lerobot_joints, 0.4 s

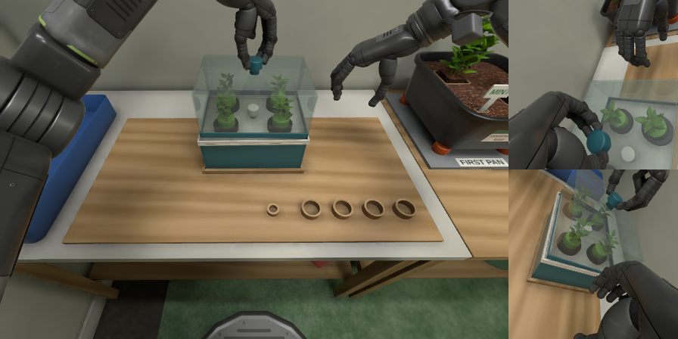R joints 106 47 -76 78 111 -78 -35, 584 -221 965, 0 0 -100, 39 92 0, 58, tips 15 10 125, 21 83 126, 4 83 126, -13 84 122, -27 86 109. L joints 105 13 -59 68 76 -87 8, 613 -3 1032, -3 3 -100, -71 70 4, 25, tips 15 -26 124, 24 -66 125, 6 -66 125, -10 -43 56, -22 -42 51. Torso joints 168. Base. Head 0 41. Camera 170 -2 1245, 61 0 -79, 0 -100 0
{"right_j1.pos": 106.2, "right_j2.pos": 47.4, "right_j3.pos": -76.5, "right_j4.pos": 77.8, "right_j5.pos": 111.2, "right_j6.pos": -77.8, "right_j7.pos": -35.2, "right_grip.pos": 60, "right_thumb_x.pos": 15.0, "right_thumb_y.pos": 10.4, "right_thumb_z.pos": 124.5, "right_index_x.pos": 21.1, "right_index_y.pos": 83.3, "right_index_z.pos": 125.7, "right_middle_x.pos": 3.8, "right_middle_y.pos": 83.0, "right_middle_z.pos": 125.8, "right_ring_x.pos": -12.7, "right_ring_y.pos": 83.8, "right_ring_z.pos": 121.9, "right_little_x.pos": -27.5, "right_little_y.pos": 86.1, "right_little_z.pos": 109.0, "left_j1.pos": 105.2, "left_j2.pos": 12.7, "left_j3.pos": -59.0, "left_j4.pos": 68.3, "left_j5.pos": 76.2, "left_j6.pos": -86.7, "left_j7.pos": 8.4, "left_grip.pos": 26, "left_thumb_x.pos": 15.5, "left_thumb_y.pos": -26.2, "left_thumb_z.pos": 124.1, "left_index_x.pos": 23.6, "left_index_y.pos": -66.2, "left_index_z.pos": 125.1, "left_middle_x.pos": 6.0, "left_middle_y.pos": -65.8, "left_middle_z.pos": 125.3, "left_ring_x.pos": -10.0, "left_ring_y.pos": -42.5, "left_ring_z.pos": 55.9, "left_little_x.pos": -22.1, "left_little_y.pos": -41.6, "left_little_z.pos": 50.6, "t1.pos": 168.3, "forward.pos": 0.0, "left.pos": 0.0, "turn_left.pos": 0.0, "pan.pos": -0.1, "tilt.pos": 41.4}

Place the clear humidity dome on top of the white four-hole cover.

{"right_j1.pos": 106.1, "right_j2.pos": 47.4, "right_j3.pos": -76.5, "right_j4.pos": 77.8, "right_j5.pos": 111.2, "right_j6.pos": -77.8, "right_j7.pos": -35.2, "right_grip.pos": 60, "right_thumb_x.pos": 15.0, "right_thumb_y.pos": 10.3, "right_thumb_z.pos": 124.5, "right_index_x.pos": 21.1, "right_index_y.pos": 83.5, "right_index_z.pos": 125.7, "right_middle_x.pos": 3.8, "right_middle_y.pos": 83.0, "right_middle_z.pos": 125.7, "right_ring_x.pos": -12.6, "right_ring_y.pos": 84.0, "right_ring_z.pos": 121.9, "right_little_x.pos": -28.0, "right_little_y.pos": 85.4, "right_little_z.pos": 109.2, "left_j1.pos": 103.1, "left_j2.pos": 15.3, "left_j3.pos": -58.6, "left_j4.pos": 73.7, "left_j5.pos": 75.3, "left_j6.pos": -85.2, "left_j7.pos": 10.4, "left_grip.pos": 11, "left_thumb_x.pos": 15.9, "left_thumb_y.pos": -37.1, "left_thumb_z.pos": 121.5, "left_index_x.pos": 23.0, "left_index_y.pos": -60.8, "left_index_z.pos": 124.3, "left_middle_x.pos": 5.6, "left_middle_y.pos": -61.4, "left_middle_z.pos": 123.1, "left_ring_x.pos": -10.2, "left_ring_y.pos": -42.7, "left_ring_z.pos": 55.8, "left_little_x.pos": -21.6, "left_little_y.pos": -41.6, "left_little_z.pos": 50.9, "t1.pos": 168.3, "forward.pos": 0.0, "left.pos": 0.1, "turn_left.pos": 0.0, "pan.pos": -0.1, "tilt.pos": 41.4}
